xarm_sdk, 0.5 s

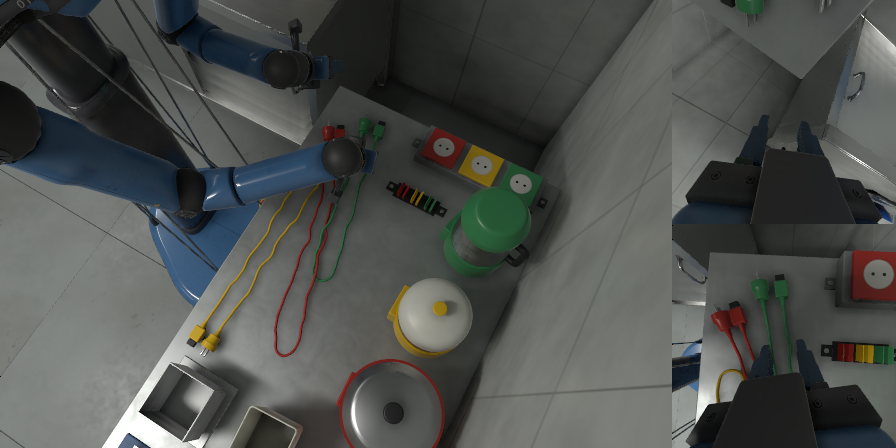R 443 196 82, -6 46 -88, 97 24 6, 35. L 264 352 126, 6 68 -73, -92 -25 -31, 42. Base. Camera 701 -285 1174, -20 27 -94, 86 51 -4
right.set_servo_cartesian([443.1, 195.9, 82.5, 175.9, -27.6, 105.6])
right.set_gripper_position(319)
left.set_servo_cartesian([264.3, 352.2, 126.0, -157.0, 37.7, -60.4])
left.set_gripper_position(380)
base.move(0.0, 0.0, 0.0)

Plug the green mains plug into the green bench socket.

right.set_servo_cartesian([433.4, 275.5, 67.0, 179.3, -33.6, 101.7])
left.set_servo_cartesian([264.1, 352.0, 126.1, -157.0, 37.7, -60.4])
base.move(0.0, 0.1, 0.0)
